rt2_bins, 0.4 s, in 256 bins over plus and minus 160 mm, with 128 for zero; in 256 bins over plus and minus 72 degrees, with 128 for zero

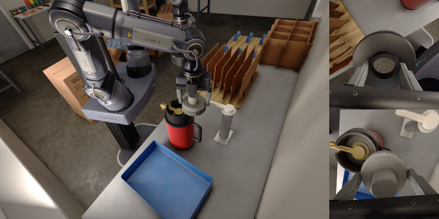R 466 -208 1084, 0 0 -100, 100 0 0, 91. L 365 94 1138, 0 0 -100, -81 -58 0, 58. Base. Camera 548 -658 1536, -29 62 -72, 95 28 -14

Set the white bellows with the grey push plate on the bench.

0 195 96 118 128 128 117 50 128 128 128 128 128 128 144 128 128 128
